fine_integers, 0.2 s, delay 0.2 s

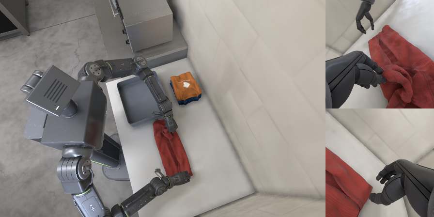R 506 -219 71, 33 11 -94, 89 29 35, 32, tips 13 17 105, 18 61 105, 3 61 105, -11 62 102, -23 64 92. L 436 56 75, 0 1 -100, -36 93 0, 0, tips 12 -36 105, 18 -43 106, 2 -39 106, -11 -38 103, -23 -40 92. Base. Camera 443 -279 1208, -4 40 -92, 100 -1 -5
50643,-21928,7136,17022,23508,4207,3175,1279,1705,10463,1788,6135,10513,309,6146,10480,-1059,6159,10199,-2286,6377,9154,43576,5553,7505,-5818,30852,75,0,1157,-3627,10535,1824,-4333,10579,189,-3923,10563,-1062,-3843,10252,-2327,-3992,9215,0,0,0

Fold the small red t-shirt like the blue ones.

50638,-21931,7140,17024,23506,4204,3218,1249,1692,10379,1800,6173,10571,312,6151,10476,-1056,6164,10195,-2286,6381,9152,42489,5641,7946,-6227,30790,61,0,1523,-6331,9301,1590,-2632,9758,407,-3175,10156,-1057,-3910,10244,-2310,-4075,9211,1,-2,2
